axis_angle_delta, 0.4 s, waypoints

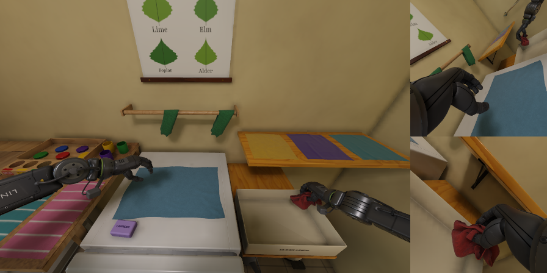R 513 -434 134, 26 1 -97, 97 3 26, 9, tips 11 29 104, 18 51 105, 3 52 105, -11 48 103, -24 47 92. L 497 221 282, 27 -32 -91, -59 69 -42, 29, tips 12 -19 105, 18 -60 106, 3 -60 105, -10 -61 102, -24 -62 92. Base. Head 0 32. Camera 142 0 667, 85 0 -53, 0 -100 0

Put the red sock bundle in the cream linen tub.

right position: 2.5 0.7 -4.0; rotation: 0.02 0.04 1.00 7.2; gripper: 0.0; thumb: 0.4 2.0 -0.8; index: -0.1 -1.2 -0.4; middle: 0.1 -0.6 -0.2; ring: 0.1 -0.3 -0.1; little: 0.0 0.0 0.0
left position: 0.0 0.0 0.0; gripper: 2.9; thumb: 0.0 0.0 0.0; index: 0.0 0.0 0.0; middle: 0.0 0.0 0.0; ring: 0.0 0.0 0.0; little: 0.0 0.0 0.0
base: 0.0 0.0 0.0
